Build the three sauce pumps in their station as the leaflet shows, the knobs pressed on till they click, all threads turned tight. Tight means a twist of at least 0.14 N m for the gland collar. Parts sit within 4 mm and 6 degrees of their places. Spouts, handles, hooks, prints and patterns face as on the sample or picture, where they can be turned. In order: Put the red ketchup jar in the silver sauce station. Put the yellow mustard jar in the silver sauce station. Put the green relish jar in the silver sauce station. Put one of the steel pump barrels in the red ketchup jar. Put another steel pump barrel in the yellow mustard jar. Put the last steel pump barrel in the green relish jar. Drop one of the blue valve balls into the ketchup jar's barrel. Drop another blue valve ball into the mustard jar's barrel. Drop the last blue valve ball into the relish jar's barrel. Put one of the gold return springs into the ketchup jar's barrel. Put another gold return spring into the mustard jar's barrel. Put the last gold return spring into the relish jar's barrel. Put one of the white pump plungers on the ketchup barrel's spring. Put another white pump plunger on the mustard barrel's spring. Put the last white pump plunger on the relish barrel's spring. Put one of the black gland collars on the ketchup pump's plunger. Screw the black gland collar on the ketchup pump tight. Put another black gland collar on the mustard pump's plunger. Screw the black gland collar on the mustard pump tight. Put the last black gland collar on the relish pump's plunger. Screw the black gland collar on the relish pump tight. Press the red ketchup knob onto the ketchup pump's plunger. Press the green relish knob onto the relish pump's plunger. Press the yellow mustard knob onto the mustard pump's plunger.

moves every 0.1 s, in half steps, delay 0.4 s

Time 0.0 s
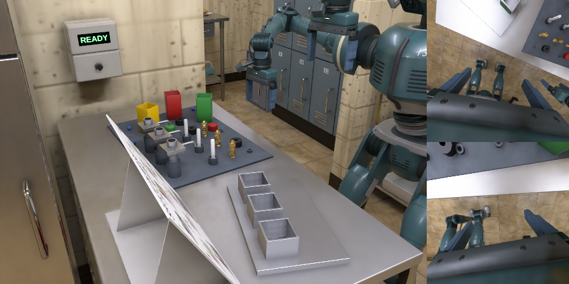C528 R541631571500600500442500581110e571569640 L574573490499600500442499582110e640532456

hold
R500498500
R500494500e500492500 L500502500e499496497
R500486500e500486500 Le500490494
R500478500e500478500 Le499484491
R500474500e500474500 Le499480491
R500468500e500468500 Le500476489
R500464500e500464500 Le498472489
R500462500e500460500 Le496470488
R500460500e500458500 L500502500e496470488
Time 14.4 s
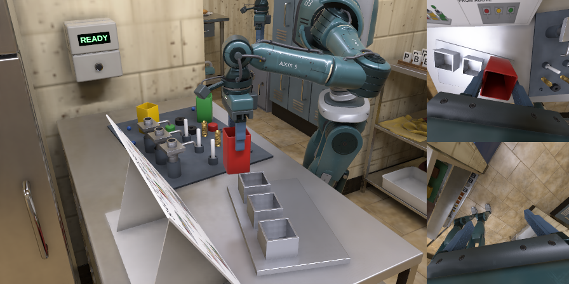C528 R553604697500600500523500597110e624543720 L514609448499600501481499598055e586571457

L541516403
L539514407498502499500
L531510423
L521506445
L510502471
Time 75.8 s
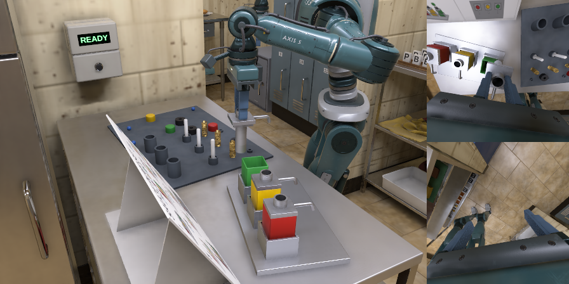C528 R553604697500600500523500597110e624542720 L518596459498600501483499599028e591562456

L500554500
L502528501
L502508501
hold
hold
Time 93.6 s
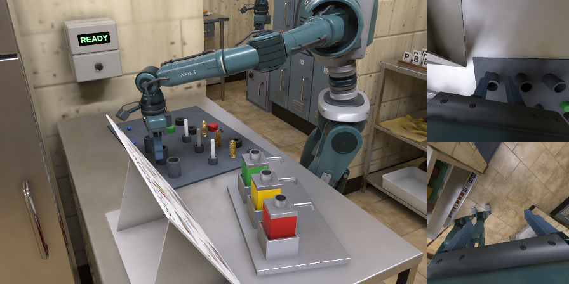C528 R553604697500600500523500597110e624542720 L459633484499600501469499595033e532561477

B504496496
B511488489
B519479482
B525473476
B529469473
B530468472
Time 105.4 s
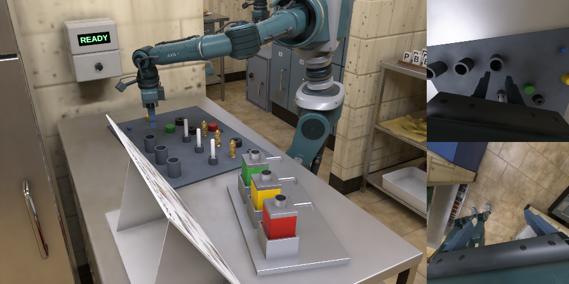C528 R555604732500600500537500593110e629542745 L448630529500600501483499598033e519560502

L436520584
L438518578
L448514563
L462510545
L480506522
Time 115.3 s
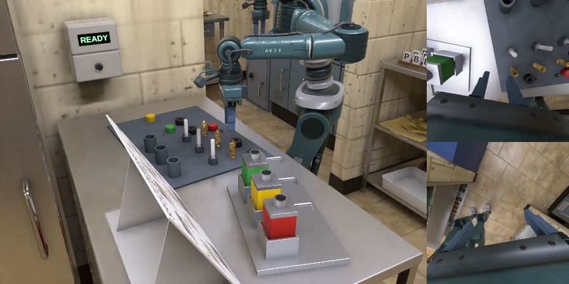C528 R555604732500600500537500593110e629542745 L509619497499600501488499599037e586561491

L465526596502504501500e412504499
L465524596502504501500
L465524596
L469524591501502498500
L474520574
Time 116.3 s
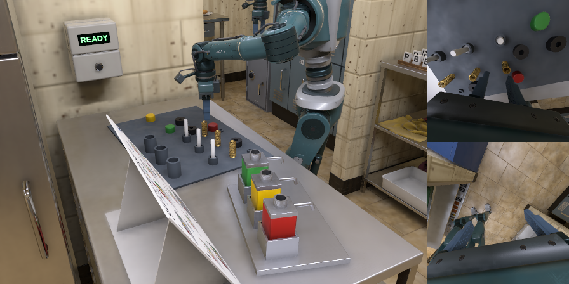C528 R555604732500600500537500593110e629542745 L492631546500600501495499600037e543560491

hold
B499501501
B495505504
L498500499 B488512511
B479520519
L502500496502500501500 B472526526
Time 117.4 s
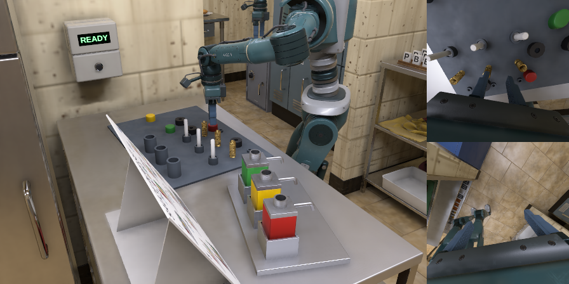C528 R554604720500600499532501595110e627542736 L499632533500600501490499600037e550559480

hold
hold
hold
hold
hold
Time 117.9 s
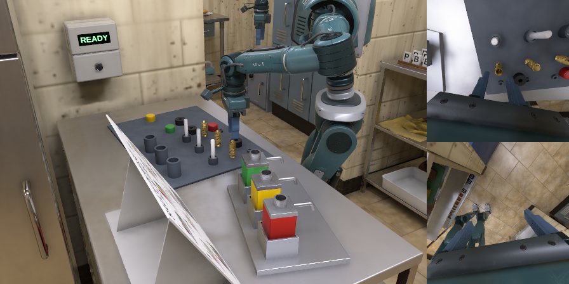C528 R553604700500600500525500597110e625542723 L514632509499600502482498598037e568559461

hold
hold
L499514502
L496528502
L496536502
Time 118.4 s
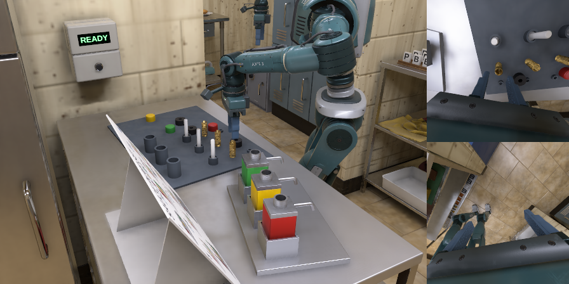C528 R553604701500600500525500597110e625542723 L513632510500600501482499598037e568559461

L497536501
L500530500
L500522500
hold
L500502500
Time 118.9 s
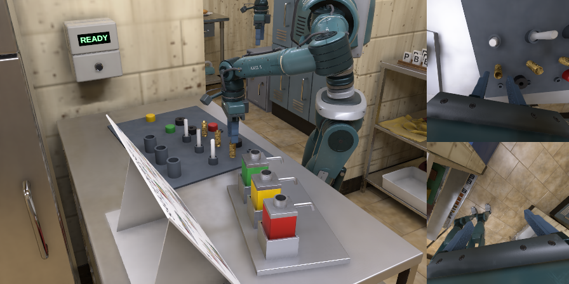C528 R553604701500600500525500597110e625542723 L513636511500600501482499598037e566559461

hold
L500500500499500502478
hold
hold
hold
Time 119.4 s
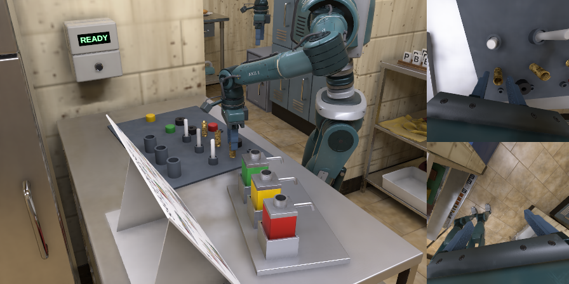C528 R553604701500600500525500597110e625542723 L513641511500600501482499598037e564559462

hold
hold
hold
hold
L500476500
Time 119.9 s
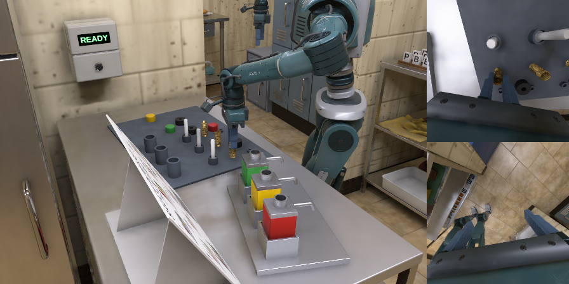C528 R553604701500600500525500597110e625542723 L513641511499600501482499598018e564559462

L501450498
L501426494
L501416482
L506418457
L512428431e568512493
L517436413
L518444407
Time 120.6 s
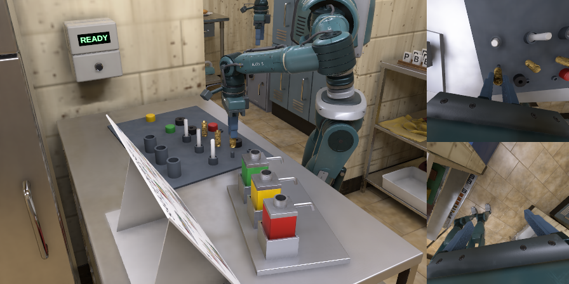C528 R553604701500600500525500597110e625542723 L513629509499600501482499598018e568559461

L518448404498500499500
L517448406
L517448406e535510504
L517452401e533502503
L518466400e529488502
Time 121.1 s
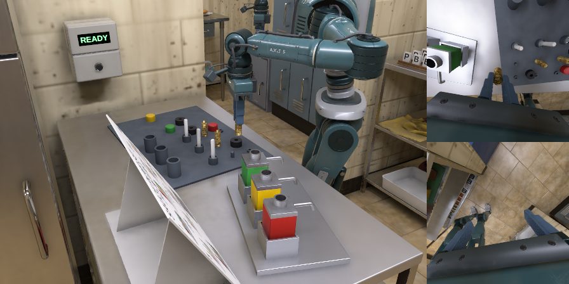C528 R553604701500600500525500597110e625542723 L517611489498600501483498598018e585561459

L518480395498502499500e524476502
L519496394e520474502
L519506394e517484503
L520512392e506494501
L518514391e497496498
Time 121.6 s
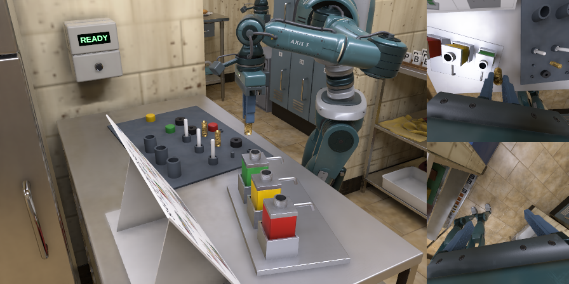C528 R553604701500600500525500597110e625542723 L521600463499600501483499599018e595561460

L518514391e486498497
L518514391e477500496
L519512394
L516512399
L513510417497502501500
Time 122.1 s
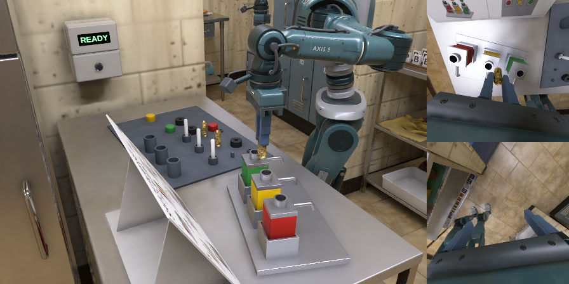C528 R553604701500600500525500597110e625542723 L527602434498600501483499599018e597558461

L509508440
L504504468
hold
hold
hold
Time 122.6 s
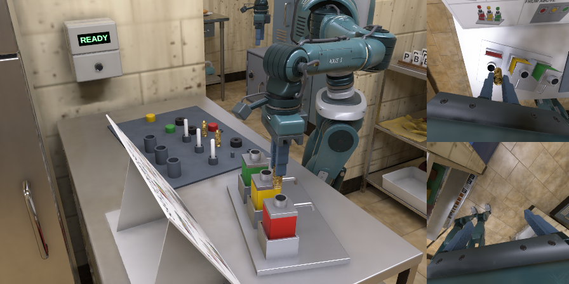C528 R553604701500600500525500597110e625542723 L532605409498600501484499599018e588557459

hold
hold
hold
L497500501
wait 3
L502500501
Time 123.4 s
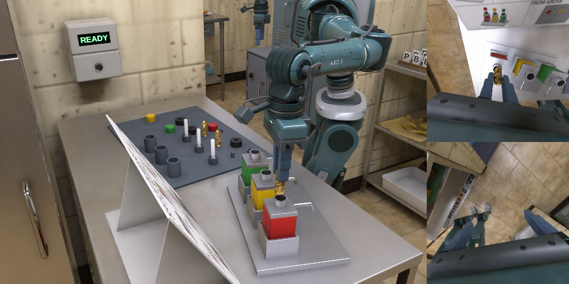C528 R553604701500600500525500597110e625542723 L532605406498600500484500599018e586557459

L504502500
L506506497
L505508496
L503510499
L500510500
L500512500
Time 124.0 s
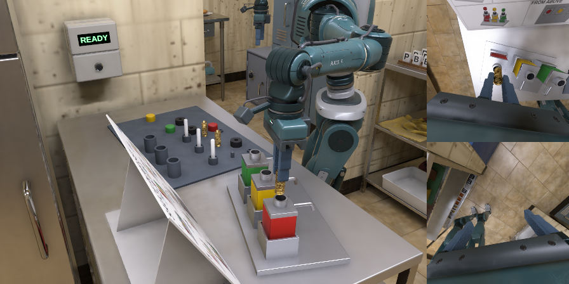C528 R553604701500600500525500597110e625542723 L532605407498600500484500599018e586557459

L500512500
L500512500
L500512500
L500510500
L500510500
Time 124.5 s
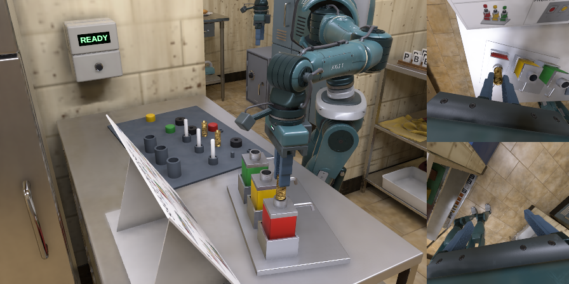C528 R553604701500600500525500597110e625542723 L533608406498600500484500599018e586557459

L502512501
L502512501
L500510500
L500512500
L500512500
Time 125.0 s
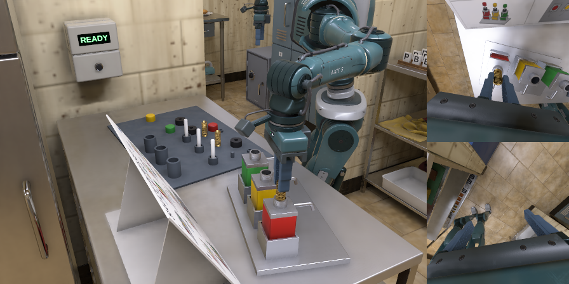C528 R553604701500600500525500597110e625542723 L533611406498600500484500599018e587558459

L500512500
L500510500
L500510500
L500510500
hold
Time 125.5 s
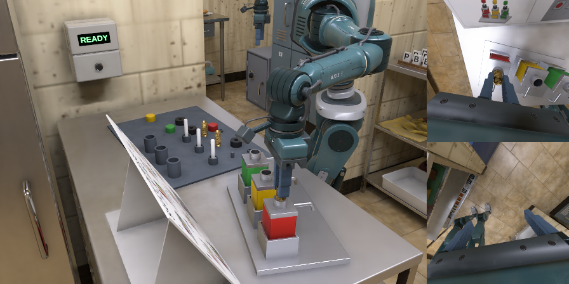C528 R553604701500600500525500597110e625542723 L533614406498600500484500599018e587558459

hold
hold
L500500500500500500510
L500500500500500500508
hold
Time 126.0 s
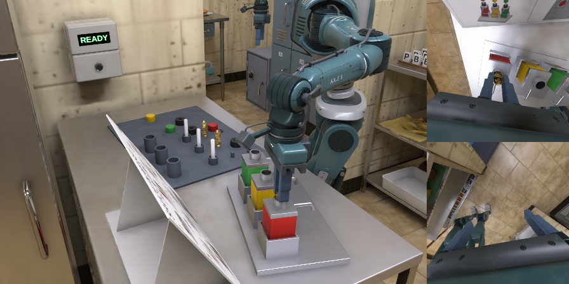C528 R553604701500600500525500597110e625542723 L533617406498600500484500599018e587559459

hold
hold
hold
L496488519
L490476542500500500511
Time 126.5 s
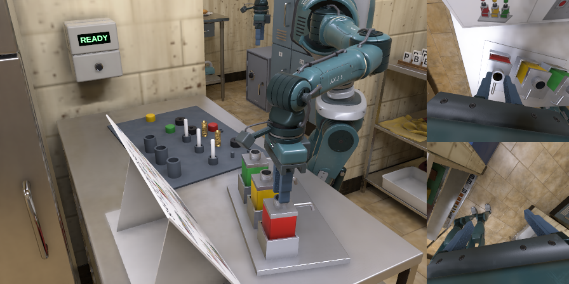C528 R553604701500600500525500597110e625542723 L533617406498600500484500599026e587559459

L482476572
L476484595e536504505
L474492607e530508503
L473496609
L472496610
L472496610503498499500
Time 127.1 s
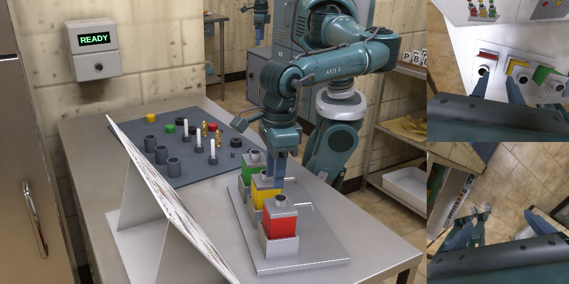C528 R553604701500600500525500597110e625542723 L530613417498600500484500599037e592558460

L471498612
L471500612e485504498
L472504610e477504496
L473508609e470504497
L473514609
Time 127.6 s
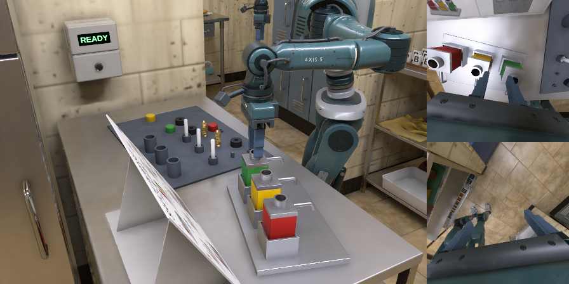C528 R553604701500600500525500597110e625542723 L523611446498600500483500599037e597558461

L471520608
L472530606
L473536604
L474538602501498498500
L474538602
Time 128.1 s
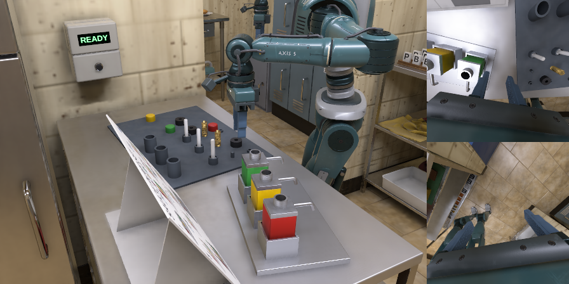C528 R553604701500600500525500597110e625542723 L515613476499600500483500599037e590559460

L474538602
L476538603502500501500
L475538601
L475536596
L481528579
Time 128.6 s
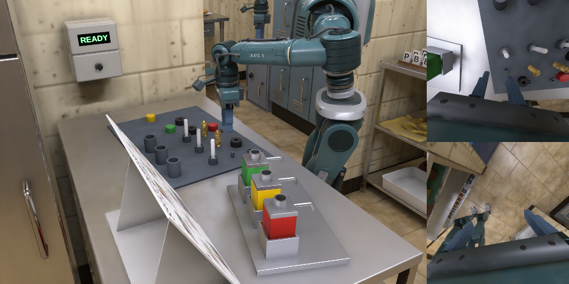C528 R553604701500600500525500597110e625542723 L508623504500600500483500598037e571558460

L485520558e443500527
L492510530e472500516
Le494500503
hold
hold
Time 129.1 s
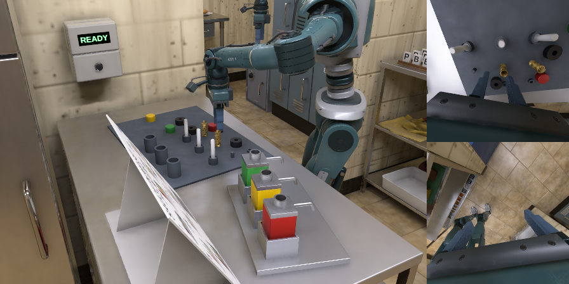C528 R553604701500600500525500597110e625542723 L502632528500600500482500598037e547561468

hold
hold
L500522500
L500542500
L500544500
L500534500
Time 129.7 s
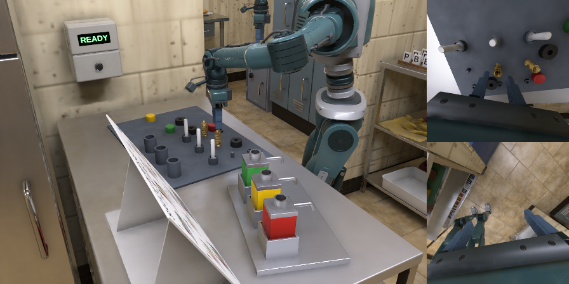C528 R553604701500600500525500597110e625542723 L501632530500600501482499598037e544560470

L500518500
L500506500
hold
L500500500500500500478
hold
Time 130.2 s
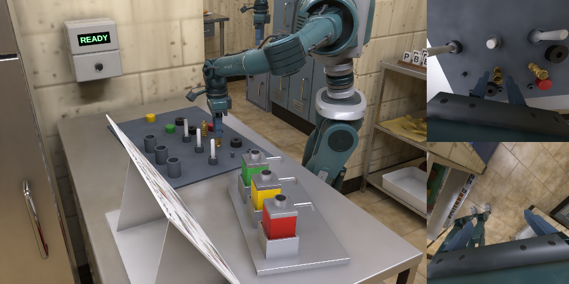C528 R553604701500600500525500597110e625542723 L501641530500600501482499598037e542562471

hold
hold
hold
hold
L500500500500500500497
L500500500500500500497
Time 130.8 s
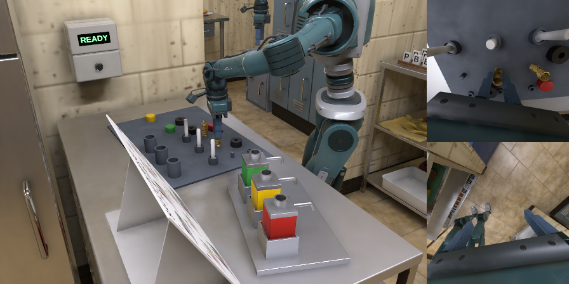C528 R553604701500600500525500597110e625542723 L501641530500600501482499598020e542563471

L500500500500500500497
L500500500500500500497
L500500500500500500497
L500500500500500500497
L500500500500500500497
L500500500500500500497
L500500500500500500497
L500500500500500500497
L500496500500500500497
L500478500500500500497
L498456499500500500497
L500434496500500500497
L503422486500500500497
L508426461500500500497
L516440435500500500497
L522454416500500500497
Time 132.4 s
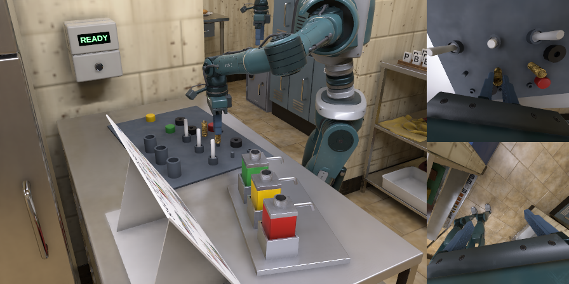C528 R553604701500600500525500597110e625542723 L501637530500600501482499598018e543562471

L526462406500500500497
L527464405498500499497
Re500502500 L526464402498500499497e583508483
L526464402500500500497
L526466402500500500497
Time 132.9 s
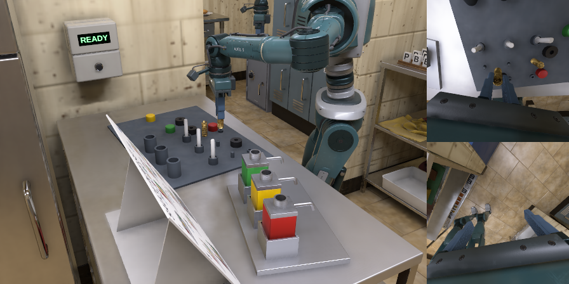C528 R553604701500600500525500597110e625542723 L504619517499600501483499598018e557558464

L527466405498502499497
L525466404498502499497
L525466404498500499497e547506502
L526470402500500500497e542508503
L527478400499500502497e536510505
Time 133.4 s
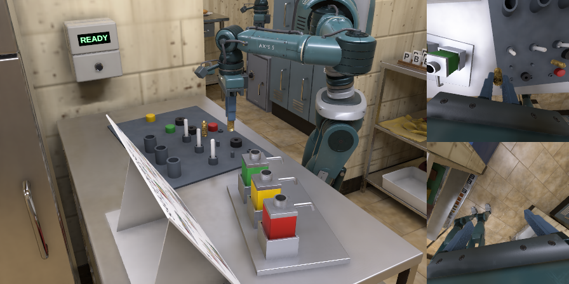C528 R553604701500600500525500597110e625542723 L511610491499600501483499599018e580559459

L528490398497500501497
L528502398498500499497
L528510398498500499497
L527512400498500499497
L527512405500500500497e506502501
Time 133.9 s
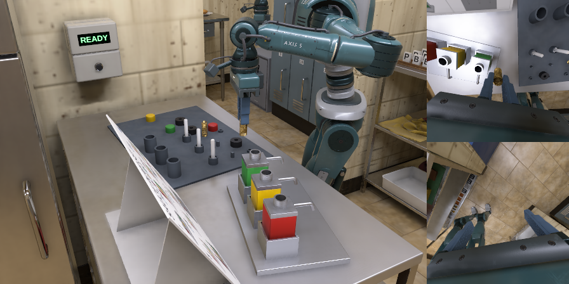C528 R553604701500600500525500597110e625542723 L519602465498600501484499599018e593561460

L520510424499500502497e500506500
L513508445
L507504472
hold
L500500500
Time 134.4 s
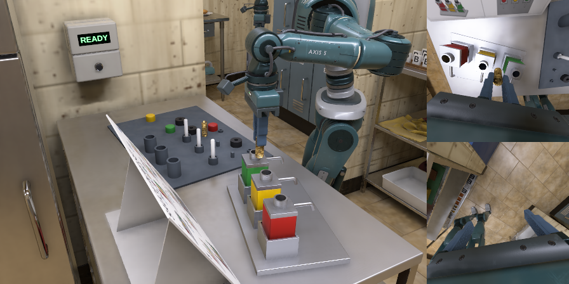C528 R553604701500600500525500597110e625542723 L526604439499600501484499599018e597560461

hold
hold
L500504500
L503506499500500500497
L503510499500500500497
L501510498500500500497
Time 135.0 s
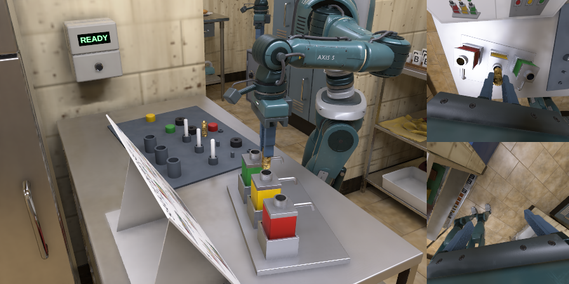C528 R553604701500600500525500597110e625542723 L528605431498600500484500599018e597561461

L500512500500500500497
L500512500500500500497
L500512500500500500497
L500510500500500500497
L500510500500500500497
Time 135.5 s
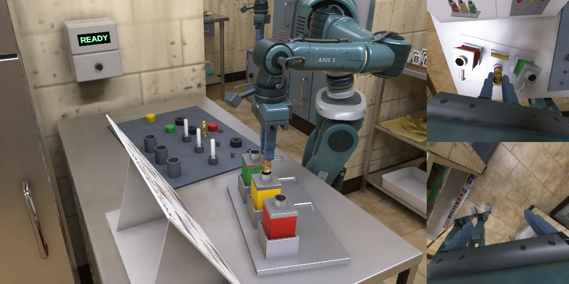C528 R553604701500600500525500597110e625542723 L528607431498600500484500599018e597561461

L500512500500500500497
L500512500500500500497
L500512500500500500497
L500510500500500500497
L500512500500500500497
